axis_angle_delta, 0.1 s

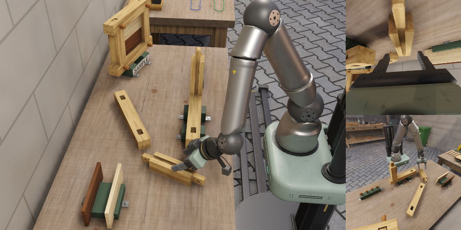R 443 160 86, 65 -28 -71, 38 92 -1, 74. Base. Camera 394 1011 1006, 7 -76 -65, -100 -9 0

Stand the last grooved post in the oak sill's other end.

position: 0.3 -0.1 -1.0
base: 0.0 0.0 0.0
